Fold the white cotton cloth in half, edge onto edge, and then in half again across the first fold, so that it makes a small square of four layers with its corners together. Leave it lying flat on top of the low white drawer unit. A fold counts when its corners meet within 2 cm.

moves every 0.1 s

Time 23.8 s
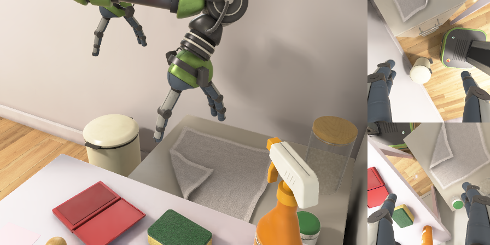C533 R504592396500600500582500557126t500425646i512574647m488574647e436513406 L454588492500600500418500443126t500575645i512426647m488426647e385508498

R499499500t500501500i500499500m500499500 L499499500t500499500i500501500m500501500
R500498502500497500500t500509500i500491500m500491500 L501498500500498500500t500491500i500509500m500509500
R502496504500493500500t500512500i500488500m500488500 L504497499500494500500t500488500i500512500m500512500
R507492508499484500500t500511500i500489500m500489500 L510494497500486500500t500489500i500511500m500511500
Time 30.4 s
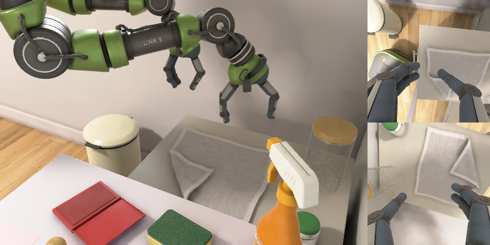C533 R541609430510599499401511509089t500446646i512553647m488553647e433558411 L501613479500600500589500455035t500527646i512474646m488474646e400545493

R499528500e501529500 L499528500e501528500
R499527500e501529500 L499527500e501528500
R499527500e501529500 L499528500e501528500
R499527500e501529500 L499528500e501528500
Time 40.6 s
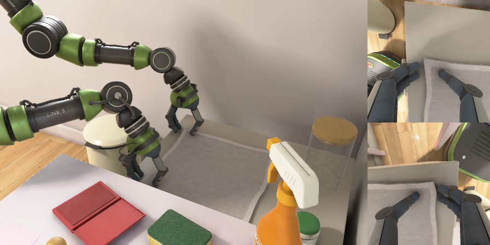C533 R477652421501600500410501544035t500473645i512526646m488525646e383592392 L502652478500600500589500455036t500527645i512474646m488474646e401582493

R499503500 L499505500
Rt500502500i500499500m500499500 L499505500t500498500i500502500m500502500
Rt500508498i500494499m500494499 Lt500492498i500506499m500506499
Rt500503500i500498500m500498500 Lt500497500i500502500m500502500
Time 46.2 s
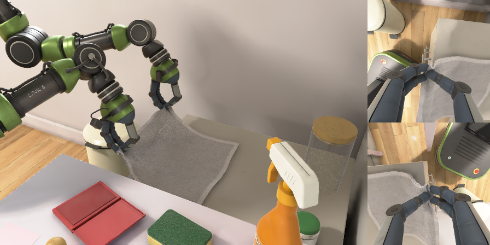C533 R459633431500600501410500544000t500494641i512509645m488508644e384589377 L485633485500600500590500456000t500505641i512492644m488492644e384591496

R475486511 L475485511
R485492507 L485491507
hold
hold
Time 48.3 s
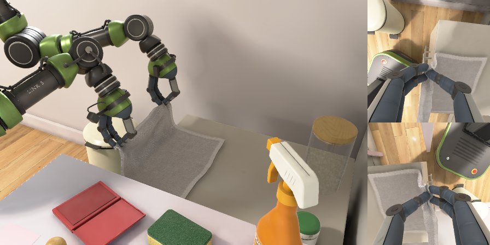C533 R461631431500600500410500544000t500494641i512509645m488508644e385589378 L487631484502600499590498455000t500505641i512492644m488492644e384591496

R546510478 L546509478498500496500
R547512477 L546512477498500495500
R546515477 L545514478498500495500
R540517479 L539517480498500495500
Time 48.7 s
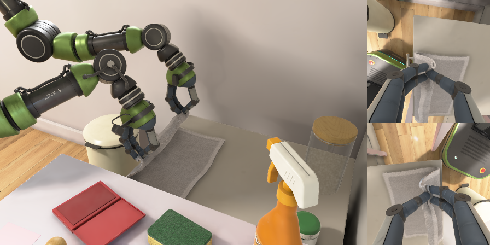C533 R476635424499600500411499545000t500494641i512509645m488508644e384592391 L502635477506600497589493455000t500505641i512492644m488492644e396585494

R534517483 L532517483498500496500
R524515487 L523515488
R516511492 L515511492499500498500
R509506495 L508506496
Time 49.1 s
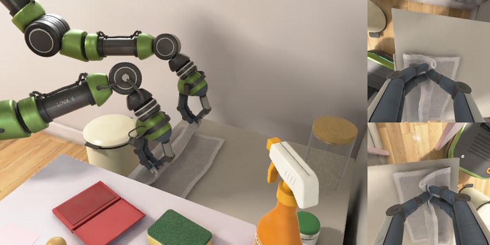C533 R484640420499600500411499545000t500494641i512509645m488508644e388594397 L510640473508600496589491455000t500505641i512492644m488492644e403580492

hold
hold
L500499500500500499500
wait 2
R504499498500500499500 L504499498499500498500
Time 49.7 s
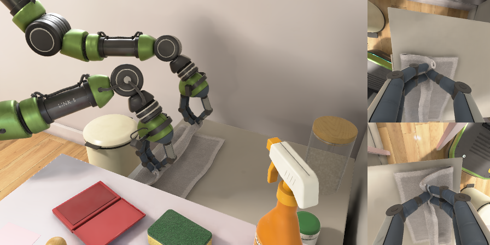C533 R484640419500600500411500545000t500494641i512509645m488508644e388594398 L511640473509599496589490456000t500505641i512492644m488492644e404579492

R510498496 L510499495498500497500
R518499493 L518499491498500496500
R523501491 L523501489497499495500
R523508491 L523507489498499495500
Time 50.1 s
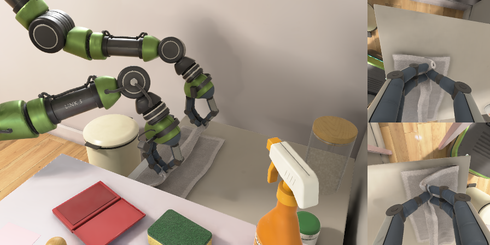C533 R490641417500600500411500545000t500494641i512509645m488508644e391595400 L517640470513599493589485456000t500505641i512492644m488492644e408577491

R520515492 L520515491
R514520494 L515520493
R511522496 L511522495
R507519497 L506519497
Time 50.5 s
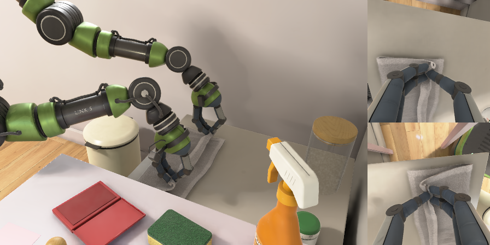C533 R495647415500600500411500545000t500494641i512509645m488508644e395596402 L522647468515599492588483457000t500505641i512492644m488492644e415570489

R504514498 L503514499
R502508499
L500503500
hold
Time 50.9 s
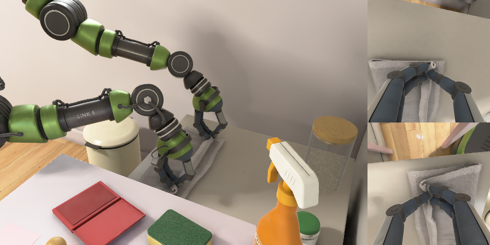C533 R496650415500600500411500545000t500494641i512509645m488508644e396596402 L523650467516598493588483457000t500505641i512492644m488492644e418567489

hold
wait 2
R499499500500499500500t500519488i500482491m500483491 Lt500482489i500517492m500517492
Rt500503498i500497498m500498498 Lt500498498i500502498m500502498
Rt500483503i500514501m500516501 Lt500519504i500484502m500484502
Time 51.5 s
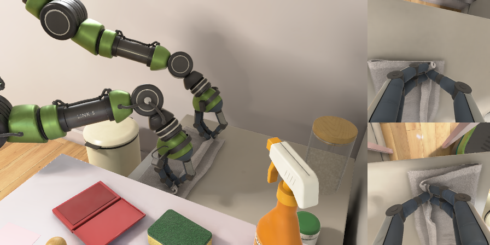C533 R496650415500600500410500544000t500493642i512510645m488509644e396596403 L523650467516598493588483457000t500506641i512491644m488491644e418566489

Rt500475504i500521502m500522502 Lt500526504i500478502m500478502
Rt500473504i500521502m500522502 Lt500528504i500477502m500477502
Rt500486501i500512501m500512501 Lt500514502i500488501m500488501
Rt500496500i500504500m500504500 Lt500504500i500496500
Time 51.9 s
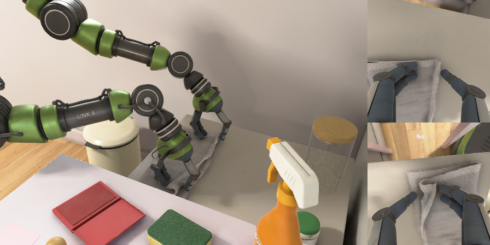C533 R496650415500600500410500544046t500467645i512530647m488530646e396596403 L523650467516598493588483457046t500533646i512470646m488470646e418566489

Rt500501500 Lt500499500i500499500
hold
hold
R500498500499500499500 L499499500
R501498500499500498500 L501498499499501499500
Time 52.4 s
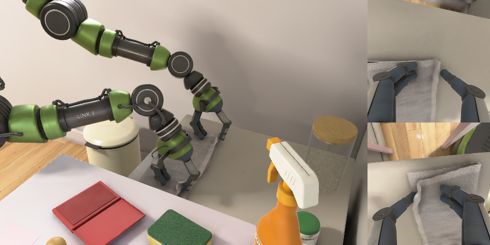C533 R496650415501600500410501544045t500469646i512530646m488530646e396596402 L523650467516598493588483457045t500532645i512470646m488470647e418566489

R504497498497500495500 L504496498498501497500
R507495497496500491500 L507493496497501494500m500499500
R511494494494500488500 L511491494495500491500
R516492492494500486500 L515489491493500486500
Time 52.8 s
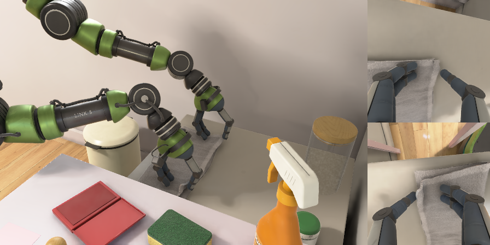C533 R499648413510599495411511544045t500469646i512530646m488530646e395596402 L526648466522597489587476457046t500532645i512469646m488469647e418566489

R521489490494500488500 L519485490492500483500m500501500
R525485488 L520479490491500482500
R523478488500505495500 L516472498493500486500
R515473491505514496500 L509466511497500494500
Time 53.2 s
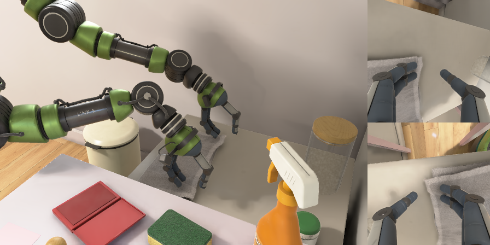C533 R507644410518598492413520545045t500469646i512530646m488530646e396596403 L532642463538591481581458459045t500532645i512469646m488470647e416569490

R506473494510527495500 L501463526501500502500
R498480497514538494500 L494464538504500509500
R493488499517545492500 L491467547506499512500
R491494500518549490500 L489469551507499513500
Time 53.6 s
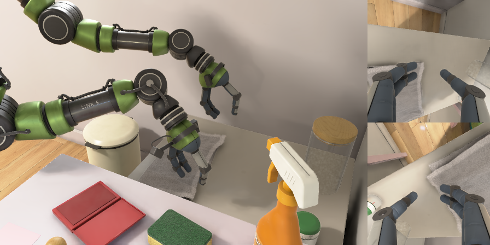C533 R506638409523597499439515578045t500469646i512530646m488530646e399597403 L531631475530594484584466458045t500532645i512469646m488470647e414571494

R490496501518550488500 L488471553507499514500
R489497501518551486500 L487472554507500514500
R489497501519550485500 L487472554507500514500
R489498500521550485500 L487472554507500514500
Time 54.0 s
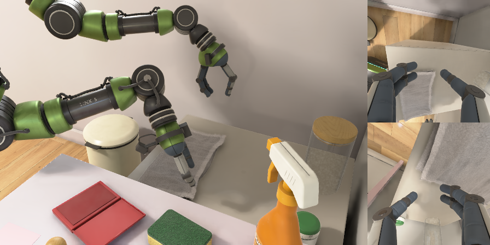C533 R504637410537593502490502599045t500469646i512530646m488530646e399597403 L527623491516598491588482456045t500532645i512469646m488470647e416570499

R489498500522549486500 L488473551507500513500
R488499500524548487500 L489476547506500513500
R489498500526548489500 L490480539505500511500
R489498500528547491500 L492484529504500508500
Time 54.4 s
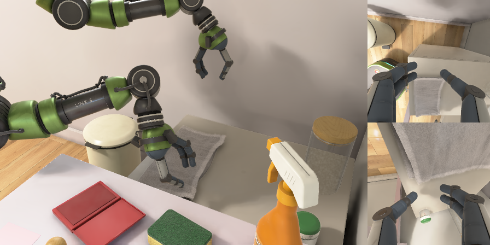C533 R501637410552586502539474588045t500469646i512530646m488530646e396596402 L524616506503600498589496455045t500532645i512469646m488470647e420565505

R489498500530547493500 L494490518503500505500
R489499501531546495500 L497493510
R489499501531546497500 L498497504
R489500501532546500500
